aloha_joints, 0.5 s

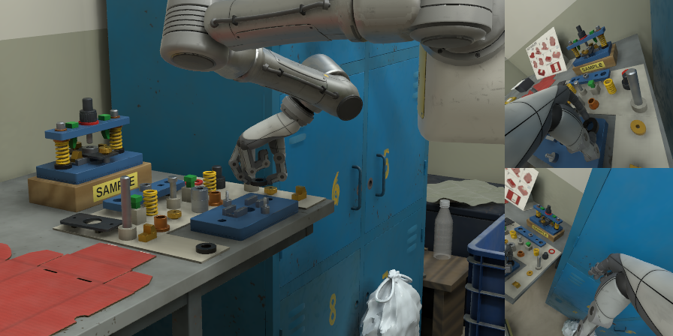R joints -30 74 69 131 -89 103 -140, 288 -455 312, -10 12 -99, 94 -31 -14, 104, tips 9 -10 133, 25 112 135, 7 113 135, -11 113 131. L joints 88 2 -101 113 50 -99 154, 429 -183 46, 5 -9 -100, -96 -29 -2, 14, tips 16 -30 122, 18 -72 123, 7 -48 68, -11 -46 60. Torso joints 706. Camera 89 1317 466, 22 -94 -25, -97 -23 -1
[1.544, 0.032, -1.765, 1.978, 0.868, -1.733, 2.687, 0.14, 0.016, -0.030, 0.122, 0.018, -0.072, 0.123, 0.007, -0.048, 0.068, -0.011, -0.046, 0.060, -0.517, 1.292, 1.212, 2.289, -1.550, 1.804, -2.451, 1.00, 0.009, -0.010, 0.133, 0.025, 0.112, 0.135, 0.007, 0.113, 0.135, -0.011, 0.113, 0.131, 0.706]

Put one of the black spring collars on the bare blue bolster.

[1.532, 0.039, -1.804, 2.045, 0.846, -1.739, 2.719, 0.00, 0.016, -0.038, 0.120, 0.019, -0.065, 0.121, 0.007, -0.048, 0.068, -0.011, -0.046, 0.060, -0.517, 1.289, 1.209, 2.290, -1.554, 1.803, -2.452, 1.00, 0.009, -0.010, 0.133, 0.025, 0.112, 0.135, 0.007, 0.113, 0.135, -0.011, 0.113, 0.131, 0.707]
